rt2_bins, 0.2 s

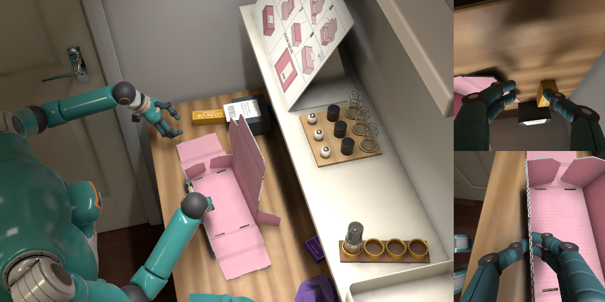R 446 39 45, 15 49 -86, 99 -9 12, 0, tips 0 -6 143, 12 8 146, -12 7 145. L 505 371 58, 58 -12 -81, 37 92 13, 43, tips 0 31 145, 12 -29 146, -12 -30 147. Base. Camera 208 -948 1595, 21 58 -79, 91 -40 -6

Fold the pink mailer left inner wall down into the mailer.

0 128 128 128 128 128 128 255 128 128 128 128 128 128 128 128 128 131 124 122 174 105 86 170 128 128 128 128 128 128 128 129 127 128 128 128
